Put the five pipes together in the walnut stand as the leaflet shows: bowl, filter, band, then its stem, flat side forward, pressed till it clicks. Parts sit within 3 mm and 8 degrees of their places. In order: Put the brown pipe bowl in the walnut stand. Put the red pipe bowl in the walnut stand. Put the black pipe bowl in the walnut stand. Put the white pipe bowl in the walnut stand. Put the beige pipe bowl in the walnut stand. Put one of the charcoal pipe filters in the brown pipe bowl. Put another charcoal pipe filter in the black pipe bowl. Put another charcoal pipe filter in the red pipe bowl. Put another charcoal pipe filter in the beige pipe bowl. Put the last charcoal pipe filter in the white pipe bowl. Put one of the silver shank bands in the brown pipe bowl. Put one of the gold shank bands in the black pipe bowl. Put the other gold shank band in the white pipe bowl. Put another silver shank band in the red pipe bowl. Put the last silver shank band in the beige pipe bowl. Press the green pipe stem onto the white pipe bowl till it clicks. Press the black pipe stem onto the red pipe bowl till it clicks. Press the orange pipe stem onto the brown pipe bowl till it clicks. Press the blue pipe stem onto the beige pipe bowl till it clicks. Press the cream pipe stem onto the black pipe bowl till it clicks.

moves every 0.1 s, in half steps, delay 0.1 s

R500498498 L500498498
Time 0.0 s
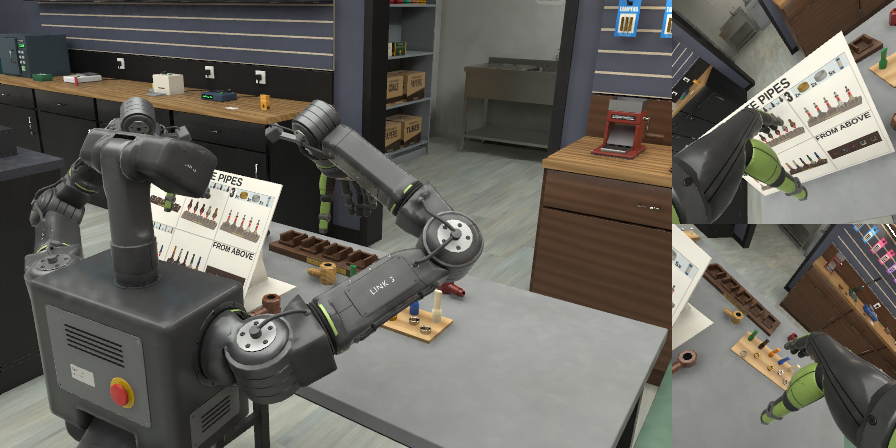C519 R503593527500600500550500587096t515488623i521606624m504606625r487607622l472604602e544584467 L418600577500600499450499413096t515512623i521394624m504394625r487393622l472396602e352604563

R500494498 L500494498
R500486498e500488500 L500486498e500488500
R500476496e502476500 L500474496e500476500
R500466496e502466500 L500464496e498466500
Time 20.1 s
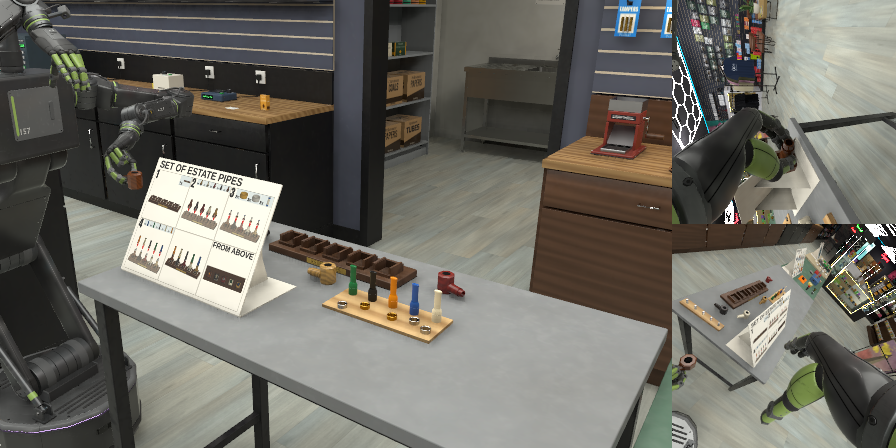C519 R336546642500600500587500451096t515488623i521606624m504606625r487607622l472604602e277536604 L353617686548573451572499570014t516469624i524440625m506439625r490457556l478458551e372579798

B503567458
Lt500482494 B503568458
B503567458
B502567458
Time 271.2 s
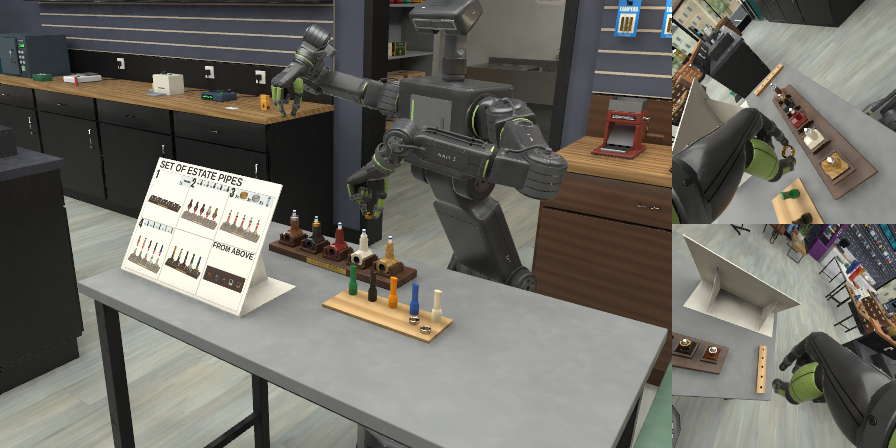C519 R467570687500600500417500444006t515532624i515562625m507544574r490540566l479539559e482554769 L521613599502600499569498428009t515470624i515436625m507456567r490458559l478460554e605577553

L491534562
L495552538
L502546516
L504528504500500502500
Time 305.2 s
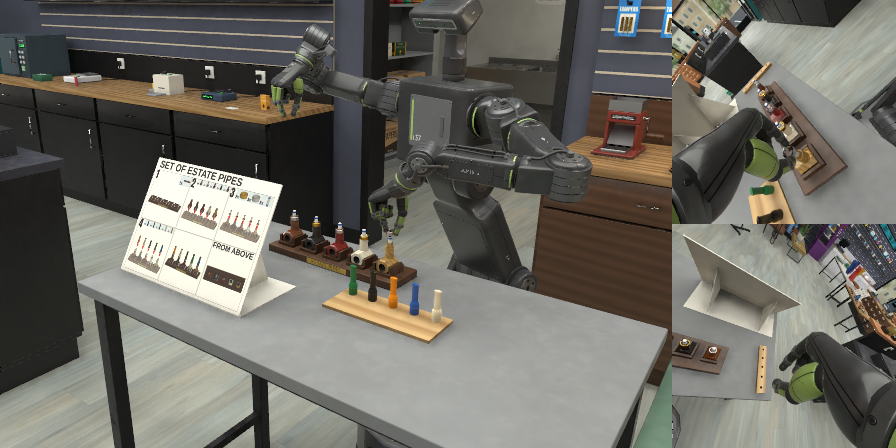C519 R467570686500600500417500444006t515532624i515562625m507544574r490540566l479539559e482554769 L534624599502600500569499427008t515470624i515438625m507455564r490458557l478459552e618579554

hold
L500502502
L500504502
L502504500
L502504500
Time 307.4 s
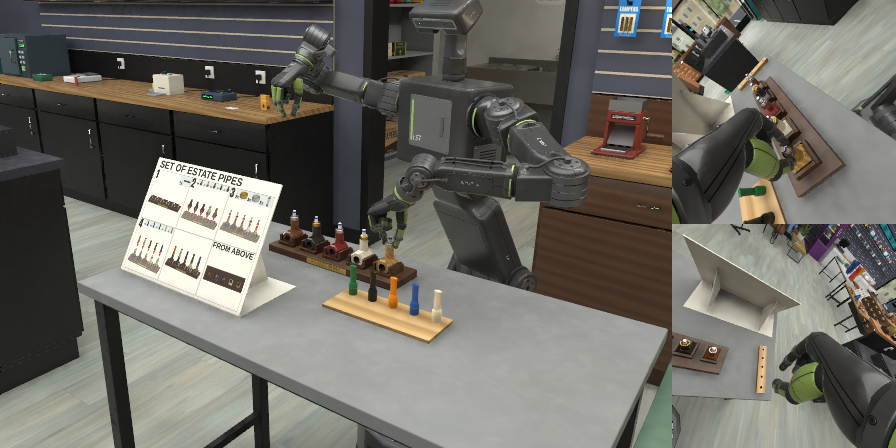C519 R467570687500600500417500444006t515532624i515562625m507544574r490540566l479539559e482554769 L534632599502600500569499427009t515471624i515437626m507455564r490458557l478459552e618582555

Li500497500
Lt500501500i500497500m500500502r500500502l500500502
Lm500500504r500502503l500500503
L502494502t500503500i500496500m499501507r500502504l501502505
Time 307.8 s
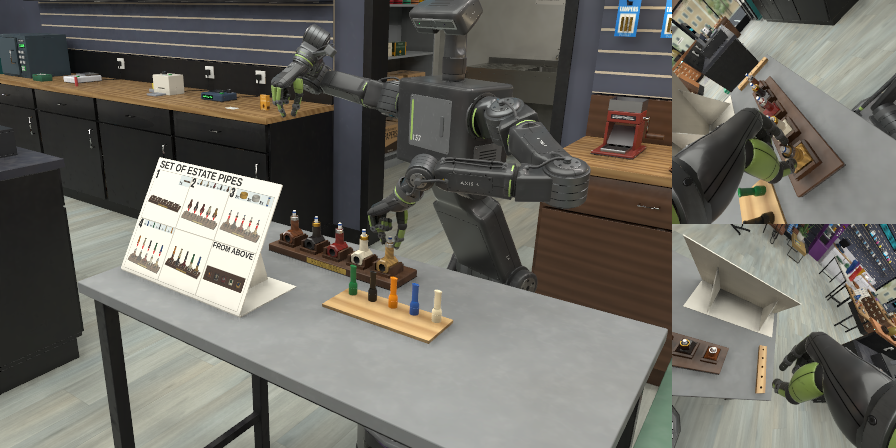C519 R467570686500600500417500444006t515532624i515562625m507544574r490540566l479539559e482554769 L534632599502600500569499427014t515474624i515433626m507456566r490458559l478459554e618582555

L502470500m499501507r500501503l500501503
L502444500m500501504
L502432500m500500503r500500502l500500502
L502434500m500500502r500500502
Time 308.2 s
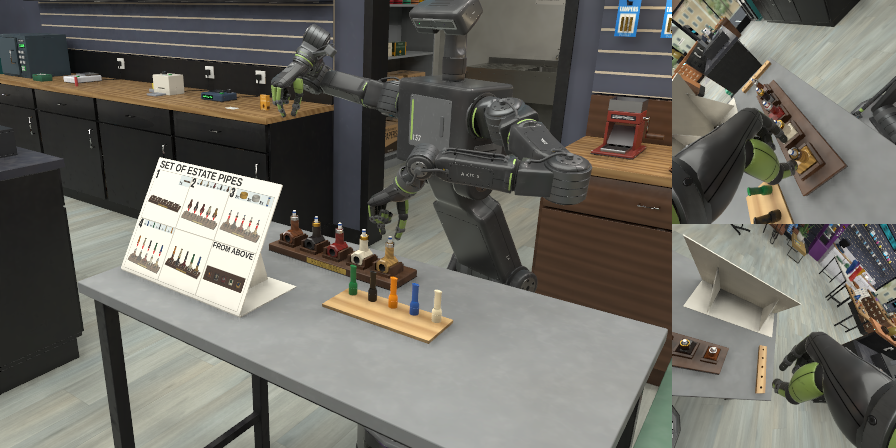C519 R467570686500600500417500444006t515532624i515562625m507544574r490540566l479539559e482554769 L534625599501600500569499427018t515476624i515429626m506457572r490459562l478460557e618580555

L502448502r500500502
L502466502r500500502
L502484500r500500502l501501501
L500494500
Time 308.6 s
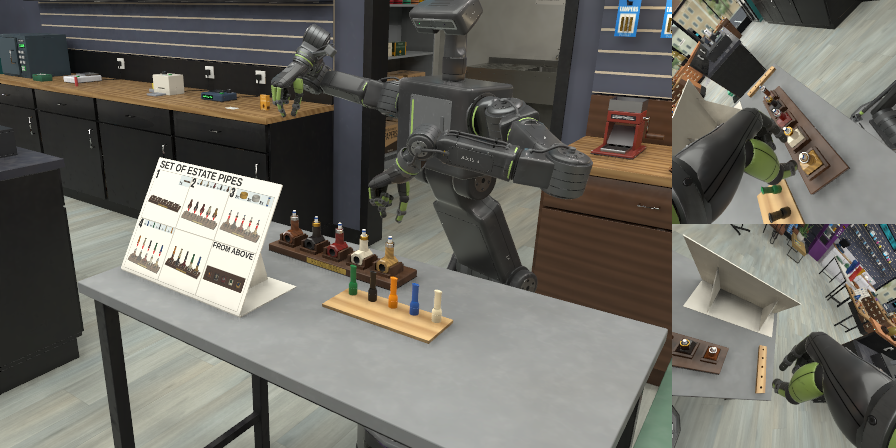C519 R467570687500600500417500444006t515532624i515562625m507544574r490540566l479539559e482554769 L534615599502600500569499428018t515477624i515429626m506457573r490459565l478460559e617577554

hold
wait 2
Lt500504501i500495501m500500505
Lt500514502i502484502m499498520
Lt500526501i505474501m498477543
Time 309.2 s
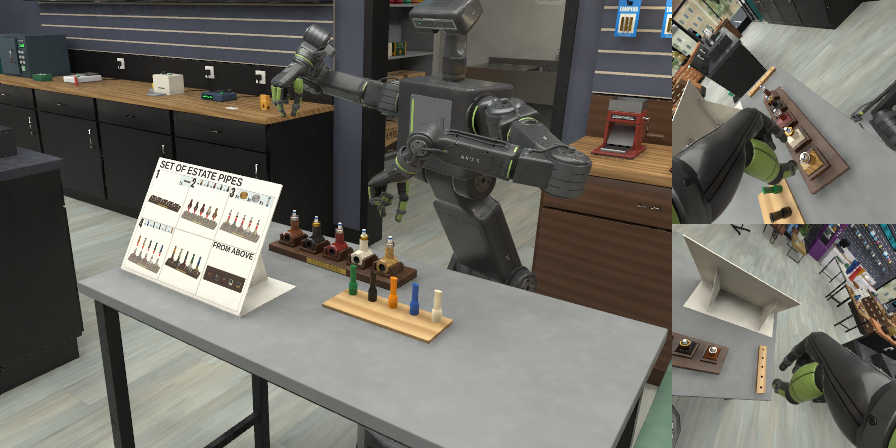C519 R467570686500600500417500444006t515532624i515562625m507544574r490540566l479539559e482554769 L534615599502600500569499427019t515477625i515428626m506457574r490459566l479461560e617577554

Lt500530498i507472498m499448546
Lt500523497i506482497m501440531
Li504490497m502463511
Lm502480500
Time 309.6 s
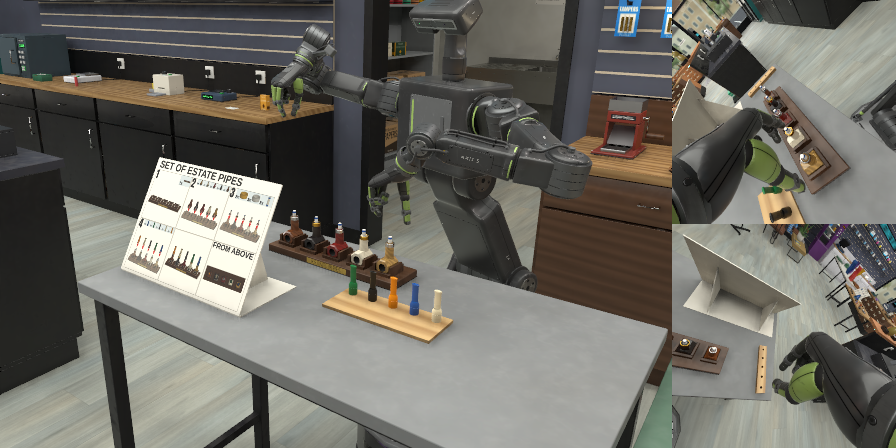C519 R467570686500600500417500444006t515532624i515562625m507544574r490540566l479539559e482554769 L534615599502600500569499427086t515507624i522398626m505413626r490459566l479461560e617577554

hold
L502496500500502500500t500492501i500505501m500502499
L500476498500504500500t500484501i500516501m500510499
L496458494500506500500t500485501m500511500
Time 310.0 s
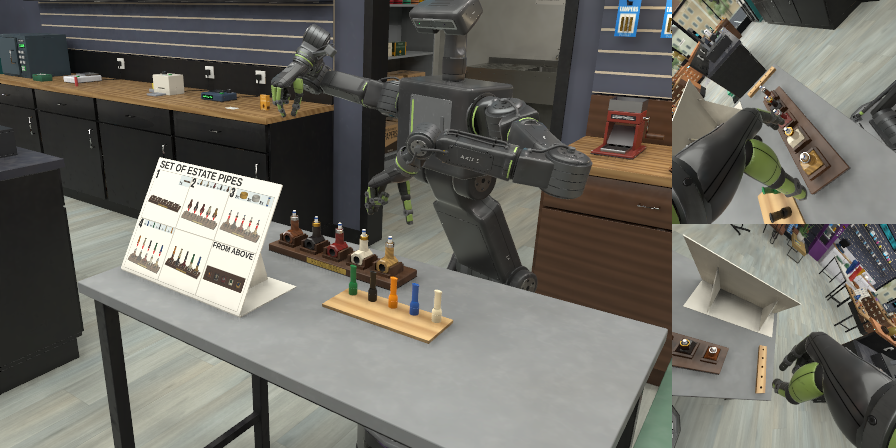C519 R467570686500600500417500444006t515532624i515562625m507544574r490540566l479539559e482554769 L534615599502600500568499427096t515511623i524395624m507395626r490459566l479461560e617577554

L484474482500518500500t500488500i500512500m500512500
L475502470500530502500t500487500i500512500m500512500
L469520463500534500500t500486500i500513500m500512500
L469526463500534500500t500487500i500512500m500512500e452512501
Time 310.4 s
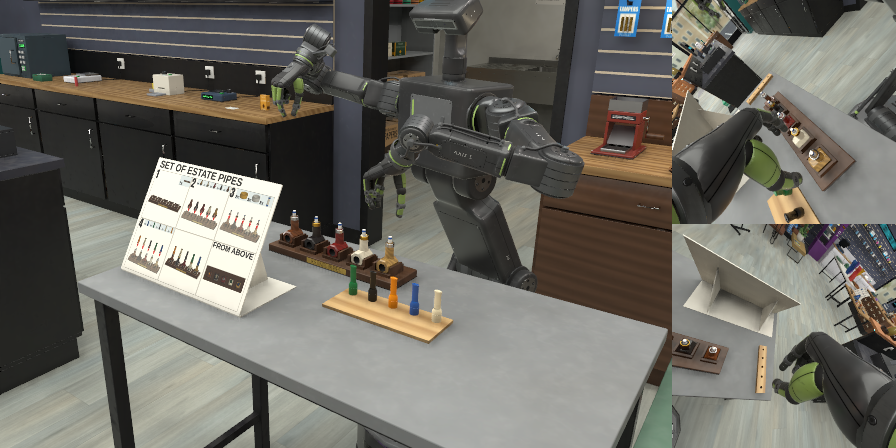C519 R467570687500600500417500444006t515532624i515562625m507544574r490540566l479539559e482554769 L530610595501600500558499419065t515493624i523413625m506411625r490459566l479461560e611577553

L471528465500534500500t500490500i500511500m500512500e450510503
L471526465500536502500t500498500i500505500m500511500
L471526465500536502500t500498500i500504500m500505500
L471528465500536502500t500501500i500501500m500501500
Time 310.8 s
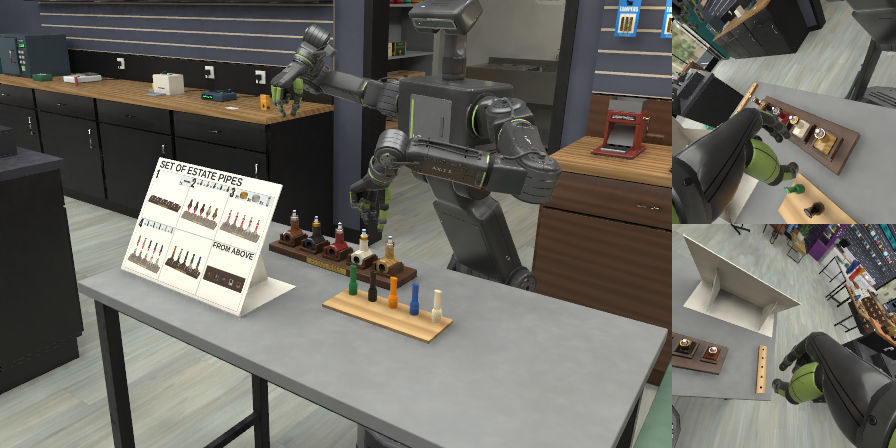C519 R467570686500600500417500444006t515532624i515562625m507544574r490540566l479539559e482554769 L523617587501600501535500406038t515480624i523428625m506426625r490459566l479461560e600580554

L471530463498536500500t501493499i500504499m500502499r500500499l500500499
L471532463498534500500t500497500i500501500m500502500r500500501l501500500
L471544465498534502500t500493499i500503500m500504499r500500499l500500499
L473556470498532502500t500501500i500499500m500499500r500500501l500500501
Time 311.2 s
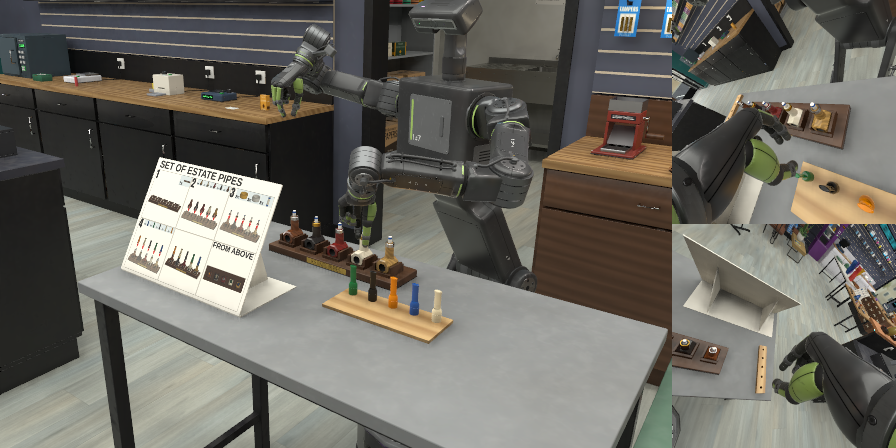C519 R467570686500600500417500444006t515532624i515562625m507544574r490540566l479539559e483554769 L516624579501600501508501400031t515476624i523430625m506429625r490460565l479461559e587583557

L480564478500524500500i500499500m500499500
L490566486500514500500
L498554494
L502532498498502502500m500501500e494506504
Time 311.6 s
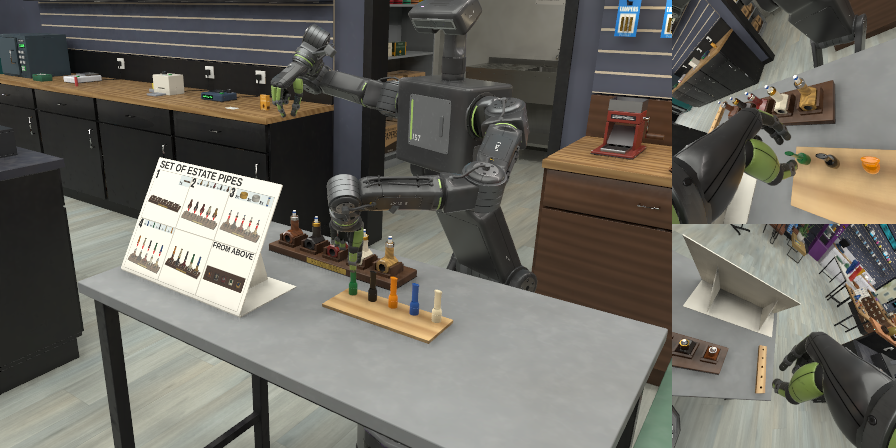C519 R466570687500600500417500444006t515532624i515562625m507544574r490540566l479539559e483554769 L511639573501600501490502401033t515477624i524429625m506429625r490460566l478461560e577589562

L502514500
L502502500
hold
hold
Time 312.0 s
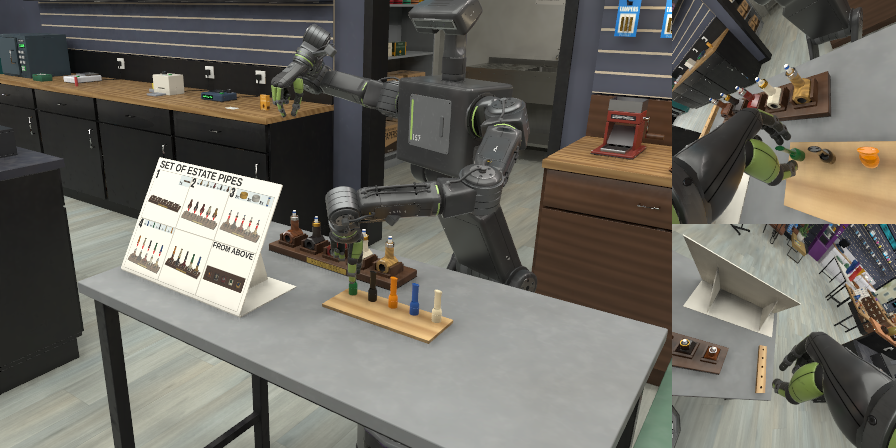C519 R467570687500600500417500444006t515532624i515562625m507544574r490540566l479539559e483554769 L511642573500600501489501401032t515477624i524429625m506430625r490460566l478461560e577588562

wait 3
L504502500500498500500
L504506498
L504514498
L504522500
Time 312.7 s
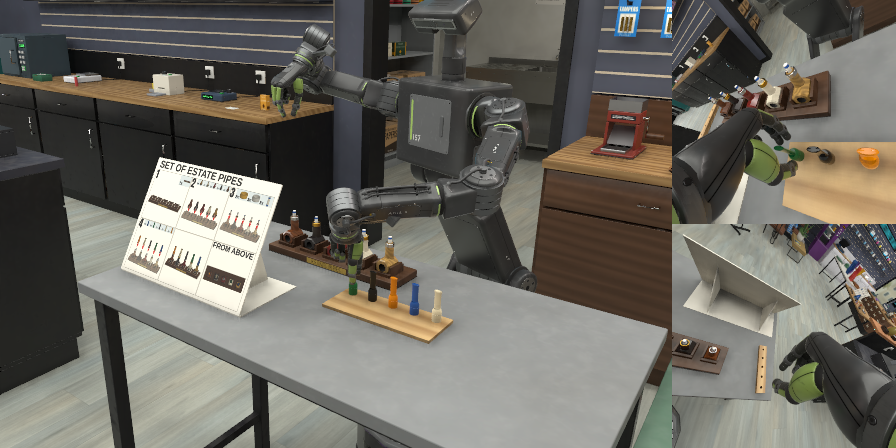C519 R467570687500600500417500444006t515532624i515562625m507544574r490540566l479539559e483554769 L512643573500600501490501400032t515477624i524429625m506430625r490460566l478461560e577589562

L502526500
L502524500t500497500i500503500m500503500
L502516500t500495500i500502500m500502500r500500499l500500499
L502506500t500497500i500503500m500503500r500501500
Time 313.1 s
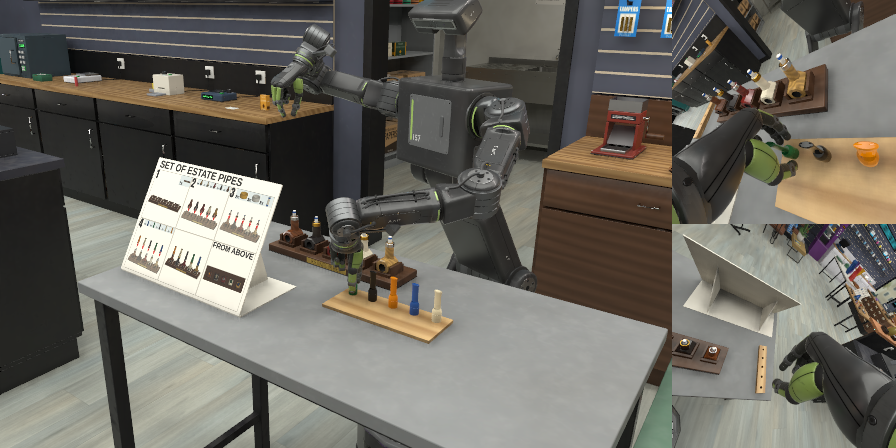C519 R467570687500600500417500444006t515532624i515562625m507544574r490540566l479539559e483554769 L512649573500600501490501400032t515477624i524430625m506430625r490460566l478461560e577591563

L502500500t500494499i500503499m500503499r500500499
Lt500497500i500504500m500504500r500500501l501500500
Lt500498500m500499500
Lt500496499i500502500m500502500r500500499l501500499
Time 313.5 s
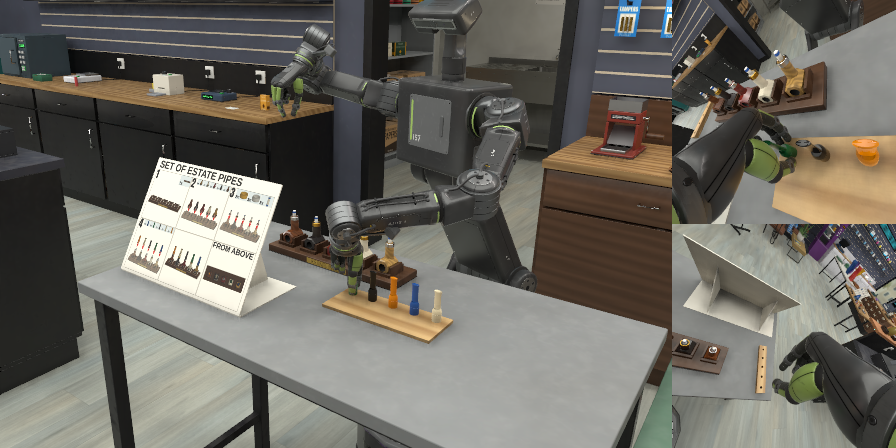C519 R467570687500600500417500444006t515532624i515562625m507544574r490540566l479539559e483554769 L512650573500600501490501400022t515471624i524434625m506434624r490460566l478461559e576592563

Lt499498500i500503500m500504500r500500499l500500501
Li500504501m500504501r500499500l500500501
Lt500499501i500503500m500504500r500500501l500500501
Lt500498501i500505500m500504500
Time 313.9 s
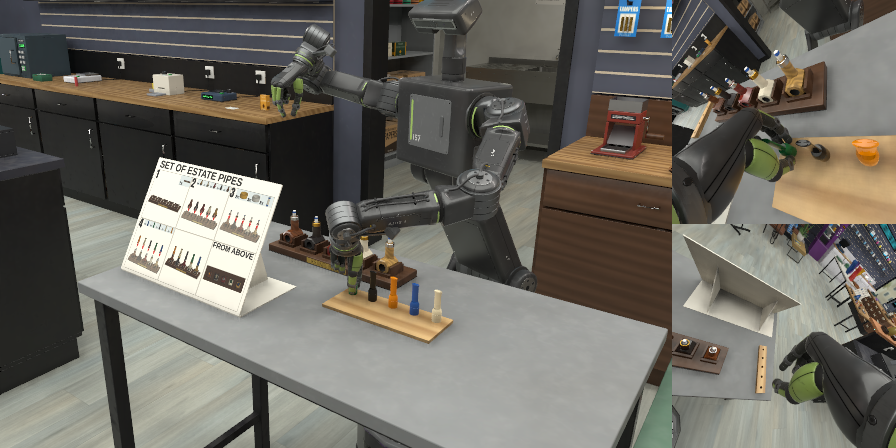C519 R467570687500600500417500444006t515532624i515562625m507544574r490540566l479539559e483554769 L512650573500600501490501400017t515469624i524437625m506437625r490460565l479461560e576592563

Lt500501501i500502500m500502500
Lt501492498i499505499m500503499r500500499l500500499
Lt502484494i499507497m499506497r500500497l501500497
Lt502479492i498510496m499508496
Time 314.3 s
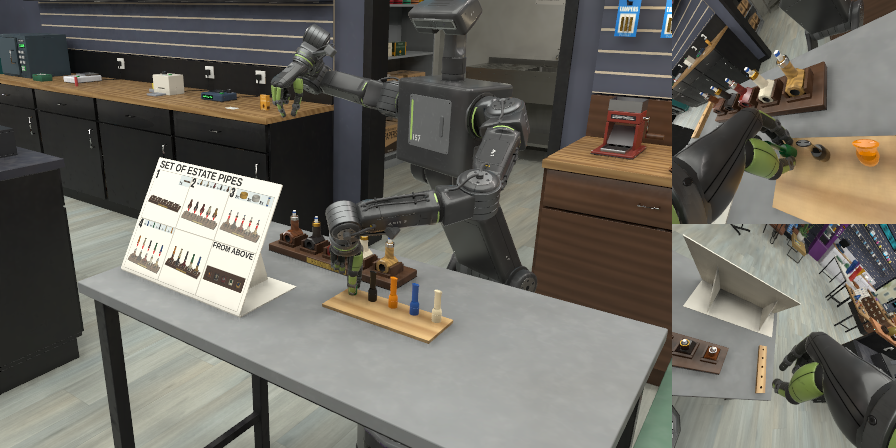C519 R467570687500600500417500444006t515532624i515562625m507544574r490540566l479539559e483554769 L511650573500600501490501400015t515469625i524440626m506439625r490460566l479461560e576592563

Lm499508496r500500497
Lt501481494i498511497m500510496r500500497l501500497
hold
Lr500500497
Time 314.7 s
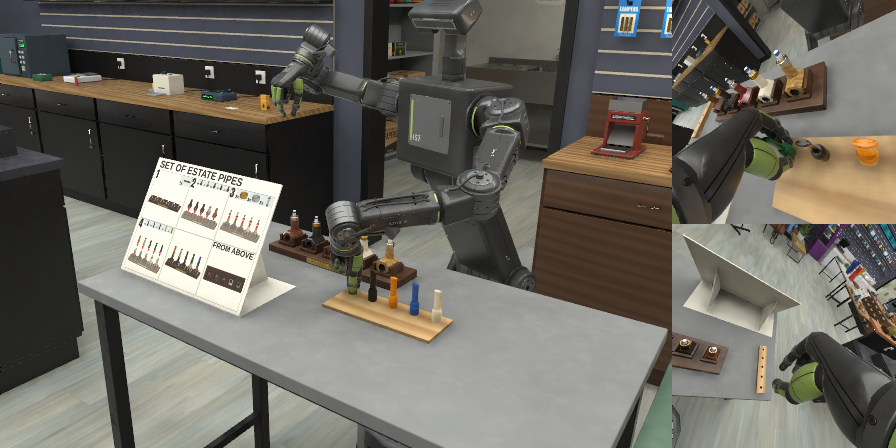C519 R467570687500600500417500444006t515532624i515562625m507544574r490540566l479539559e483554769 L512650573500600501490501400011t515466623i523440625m505440625r490460563l479461557e576592563

L504496502t501481493i498511496r500500497l500500498
L504484502t501482493i498510496l500500498
L502468502t501483494m500509496r500499497l500500498
L504454512t501484495i499509497m500508497l500499498
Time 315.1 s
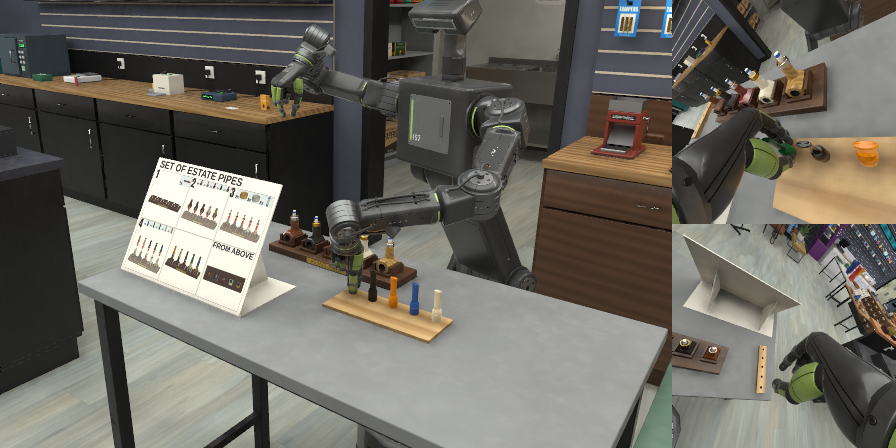C519 R466570687500600500417500444006t515532624i515562625m507544574r490540566l479539559e483554769 L512649573500600501490501400011t515466624i524441625m506440625r490460559l479461554e577591563

L508444528502502500500t501484494
L513440550502506498500r499499499
L517440566504506498500e510482490
L519442576506506500500t501485495r499499499l500499499
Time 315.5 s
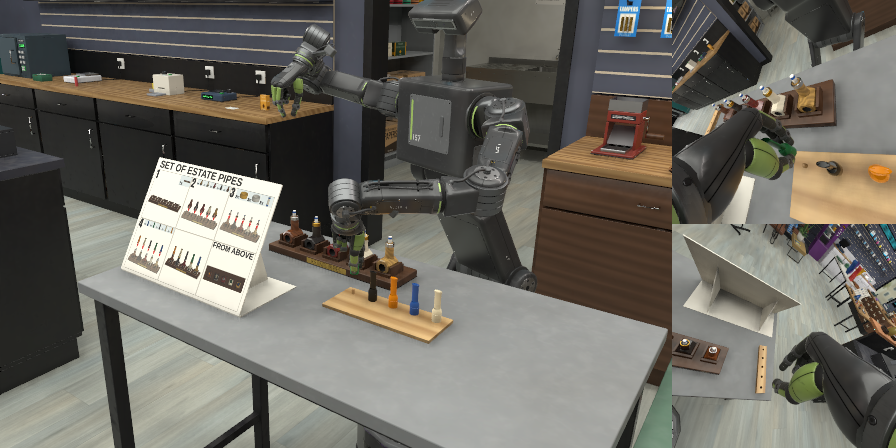C519 R467570687500600500417500444006t515532624i515562625m507544574r490540566l479539559e483554769 L513637579501600501488501401011t515466624i525441625m506440625r490459557l479460552e579588561

L519444580506508498500
L519444582506508498500t501484494m499509496r500498499
L519448582506508498500
L519460576504506500500
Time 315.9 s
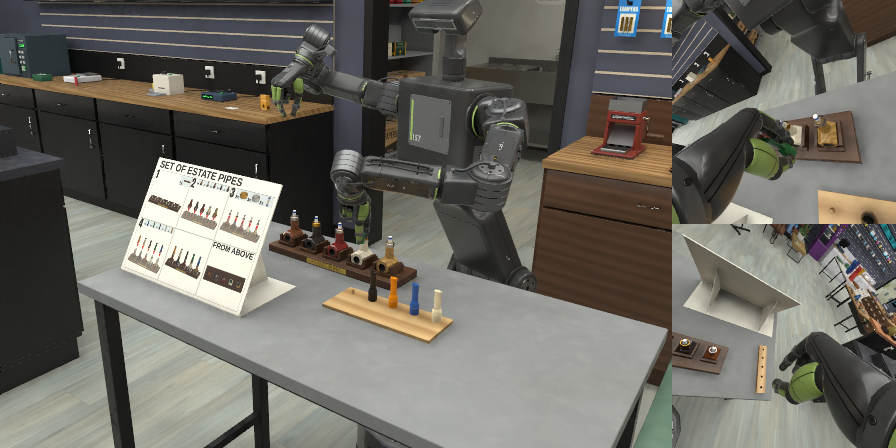C519 R467570687500600500417500444006t515532624i515562625m507544574r490540566l479539559e483554769 L516625597502600504483505402011t515466624i525441625m506440625r490458556l478459551e580586560

L517476564504506500500
L511498540t501482494i497509497m500510496l500499500
L506514516
L504512504i497510496
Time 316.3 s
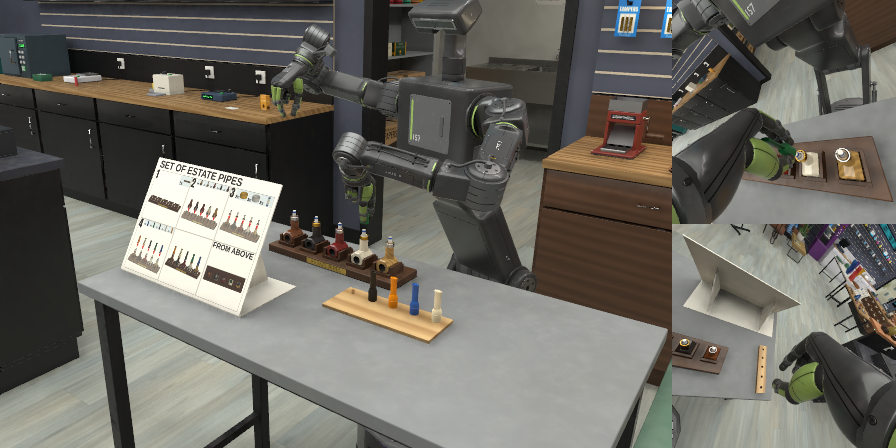C519 R466570687500600500417500444006t515532624i515562625m507544574r490540566l479539559e482554769 L519620610502600506479507403010t515466623i524441625m506440625r490457556l478459551e578586561

L502502500502500500500
Lm500509496
Li499509497
hold
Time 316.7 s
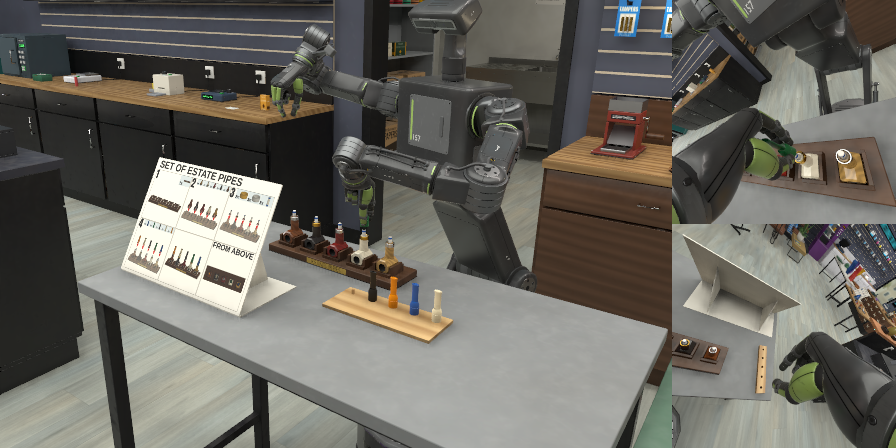C519 R466570687500600500417500444006t515532624i515562625m507544574r490540566l479539559e482554769 L519622611502600507478508403010t515467624i523442625m506440625r490457556l478458551e578587561

hold
Lt501483494i498508497
Lt501484494m500508496
hold
hold
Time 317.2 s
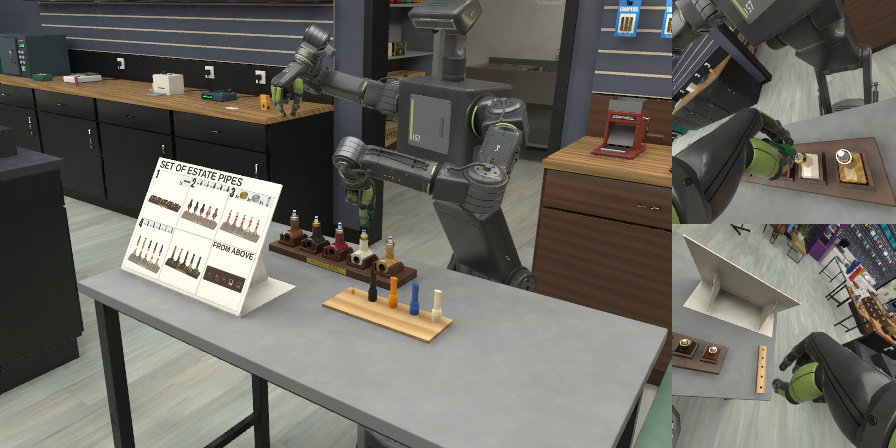C519 R466570687500600500417500444006t515532624i515562625m507544574r490540566l479539559e482554769 L519622611502600507478508403010t515467624i524442625m506440625r490457556l478458551e578587561

L502502496498500500500t502483494
L502504496496500500500t502481494i498509497m499510496
L502506498
L504506500t502481493
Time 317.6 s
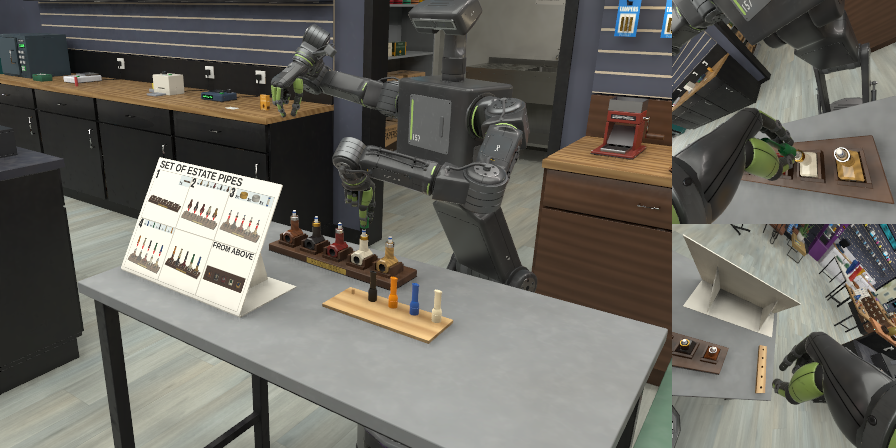C519 R466570687500600500417500444006t515532624i515562625m507544574r490540566l479539559e483554769 L519623610502600506479506403010t515466624i524442625m506440625r490457556l478458551e578587561

L504510500
L502514498t502483494m500509496
L502514498t501484495
L504512500t501485495e500500500
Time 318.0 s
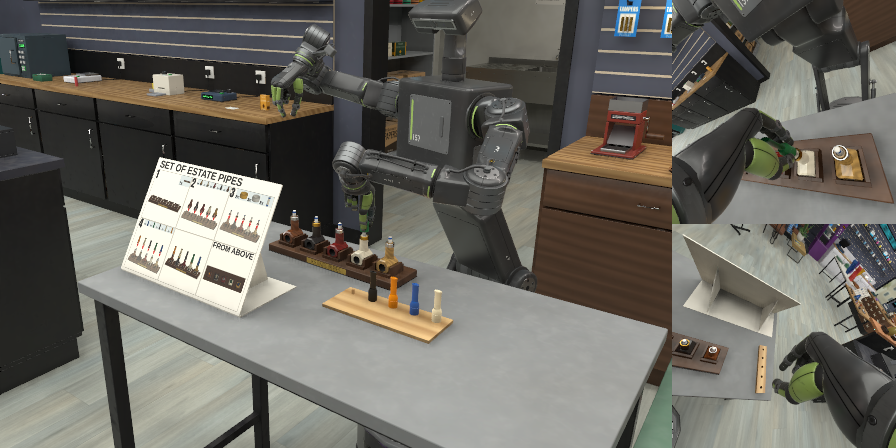C519 R466570687500600500417500444006t515532624i515562625m507544574r490540566l479539559e483554769 L519626610503600506479506403010t515466624i524441625m506440625r490457556l478458551e578588561

L504510500i498509497
L502506500t501485495i498508497m500508496
L502504500m500508497
L502504500t501486495
